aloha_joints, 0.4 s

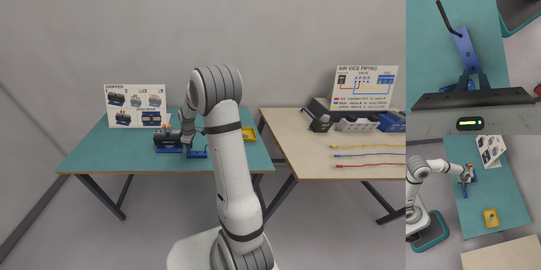R joints -4 29 107 0 44 -55, 569 35 68, 0 0 -100, -85 52 0, 22. Torso joints 490. Base. Head -17 41. Camera 4 126 669, 72 -21 -66, -29 -96 0
[-0.067, 0.503, 1.872, 0.003, 0.768, -0.961, 0.20, 0.490, 0.000, 0.000, 0.000, -0.291, 0.722]

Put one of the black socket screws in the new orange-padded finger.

[-0.068, 0.506, 1.874, 0.001, 0.760, -0.952, 0.20, 0.490, 0.000, 0.000, 0.000, -0.290, 0.721]
